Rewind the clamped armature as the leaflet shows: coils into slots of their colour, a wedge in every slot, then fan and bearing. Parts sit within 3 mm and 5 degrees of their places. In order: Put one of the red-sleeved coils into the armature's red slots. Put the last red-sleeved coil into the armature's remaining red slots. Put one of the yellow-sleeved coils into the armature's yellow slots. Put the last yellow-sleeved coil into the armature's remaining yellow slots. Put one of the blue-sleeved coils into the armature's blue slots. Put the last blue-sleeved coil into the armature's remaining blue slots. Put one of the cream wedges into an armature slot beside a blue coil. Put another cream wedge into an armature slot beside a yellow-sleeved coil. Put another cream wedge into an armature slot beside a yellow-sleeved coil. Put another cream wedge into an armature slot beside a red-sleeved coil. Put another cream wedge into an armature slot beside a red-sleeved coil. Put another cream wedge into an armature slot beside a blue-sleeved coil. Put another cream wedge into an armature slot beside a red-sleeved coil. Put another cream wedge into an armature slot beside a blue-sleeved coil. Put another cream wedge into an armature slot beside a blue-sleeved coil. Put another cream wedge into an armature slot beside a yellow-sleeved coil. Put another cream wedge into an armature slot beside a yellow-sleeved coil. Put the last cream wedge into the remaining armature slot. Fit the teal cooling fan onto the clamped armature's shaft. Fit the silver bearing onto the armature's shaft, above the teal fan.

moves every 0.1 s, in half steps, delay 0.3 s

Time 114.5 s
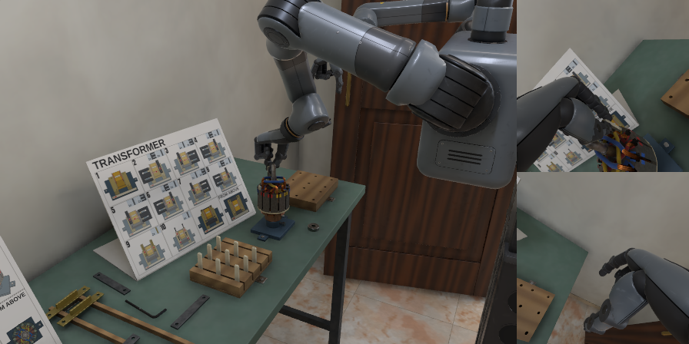C526 R550601614500600500418500557050t516501624i528591626m506544575r487540566e659540592 L505638539483599502577514437000t516463623i524448625m506455564r486457556e515530462

hold
hold
Lt502495499i500505498
L499498498t500499500i500501500
Lt500501500i500499500
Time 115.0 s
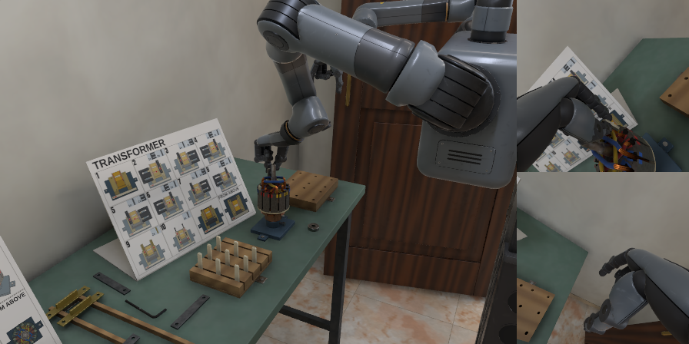C526 R550601614500600500418500557050t516501624i528591626m506544575r487540566e659540592 L505640539483599502577514437000t516463623i524448625m506455564r486457556e514532463

L500496500t500501500i500499500
L500482500t500502499i500498499
L499464498500498500500t500502500i500497500
L495440491499488498500t501507500i501490500m500501503r500501503e511458480
L492424480501474496500t500510500i501488500m500501507r500501505e514450472
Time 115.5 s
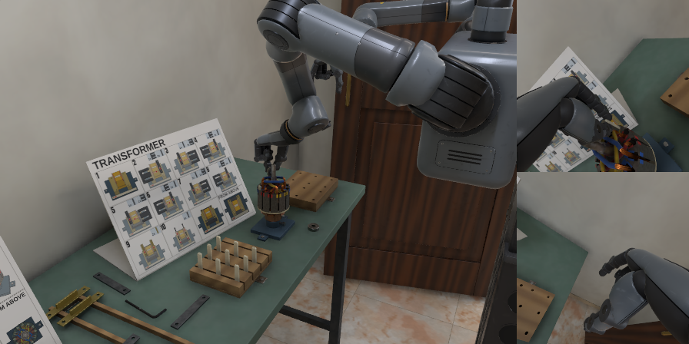C526 R550601614500600500418500557050t516501624i528591626m506544575r487540566e659540592 L505639539483599502577514437000t516465623i524447625m506455564r486457556e515531463

L481442466504452492500t501507500m500502507r500501505
L473468452507434489500t500503500m500500507r500501505
L466490446509424489500r500501505
L465498442510420491500m500500503r500501504
L468502443510422493500
